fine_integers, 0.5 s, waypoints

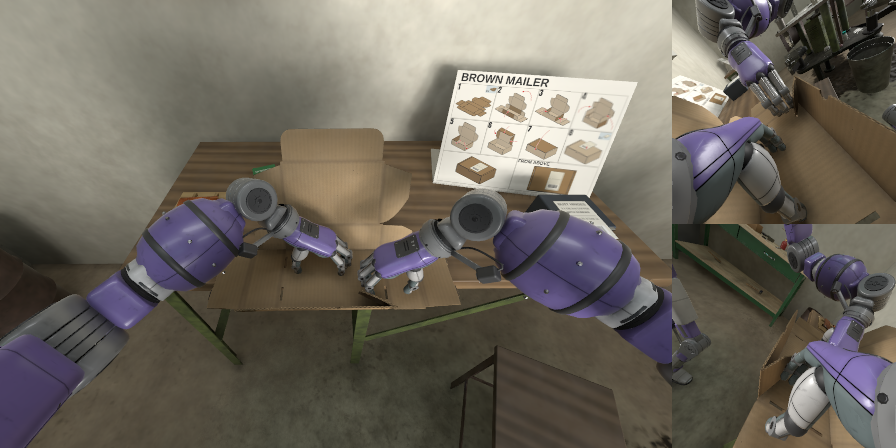R 414 -105 839, 0 -1 -100, -1 100 -1, 57, tips 15 11 124, 21 82 125, 4 83 125, -13 83 121. L 475 36 816, 1 0 -100, 1 100 0, 82, tips 16 -1 125, 21 -94 125, 4 -101 125, -13 -97 121. Base. Head 0 48. Camera 164 0 1307, 67 0 -74, 0 -100 0
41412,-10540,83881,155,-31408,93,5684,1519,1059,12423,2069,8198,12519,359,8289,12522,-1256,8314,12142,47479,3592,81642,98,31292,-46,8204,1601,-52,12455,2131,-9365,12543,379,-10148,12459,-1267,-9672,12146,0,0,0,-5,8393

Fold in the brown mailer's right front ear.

40363,-9231,83463,162,-31392,44,5796,1485,1004,12428,2164,8397,12517,442,8338,12522,-1265,8395,12142,47284,4081,79581,135,31398,97,7890,1507,-223,12551,2135,-9312,12592,380,-10055,12565,-1274,-9660,12144,-5,1,0,0,8367
